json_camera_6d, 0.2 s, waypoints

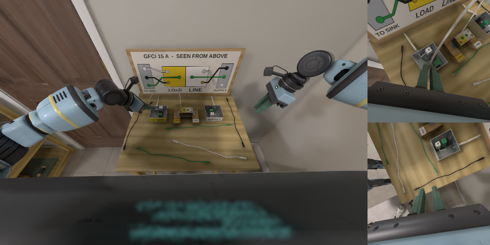R 315 -60 519, -33 54 78, 20 -76 61, 18. L -184 -82 624, 38 12 92, 71 59 -37, 7. Base. Head -1 52. Camera 557, 0 -61 -79
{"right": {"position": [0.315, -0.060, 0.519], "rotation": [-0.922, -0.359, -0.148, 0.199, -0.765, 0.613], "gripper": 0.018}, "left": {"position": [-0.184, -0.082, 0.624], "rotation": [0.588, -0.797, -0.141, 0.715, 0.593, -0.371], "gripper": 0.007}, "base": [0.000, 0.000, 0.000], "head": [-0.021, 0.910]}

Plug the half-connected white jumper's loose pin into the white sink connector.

{"right": {"position": [0.314, -0.060, 0.519], "rotation": [-0.922, -0.359, -0.149, 0.199, -0.765, 0.613], "gripper": 0.018}, "left": {"position": [-0.162, -0.113, 0.647], "rotation": [0.527, -0.805, -0.272, 0.677, 0.591, -0.438], "gripper": 0.000}, "base": [0.000, 0.000, 0.000], "head": [-0.022, 0.910]}
